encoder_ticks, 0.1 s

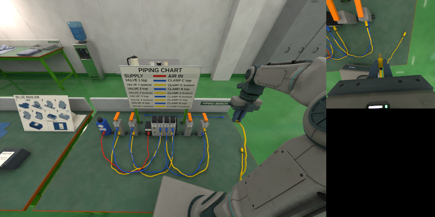R joints 45 11 40 104 -10 77 -16, 449 -85 349, -16 -4 -99, 24 -97 0, 13. Torso joints 597. Base. Camera 3 172 764, 70 20 -69, 27 -96 0
2561,2167,2500,3230,1936,2924,1866,13,597,0,0,2048

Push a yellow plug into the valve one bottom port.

2502,2175,2527,3304,1942,2848,1968,0,597,0,0,2048
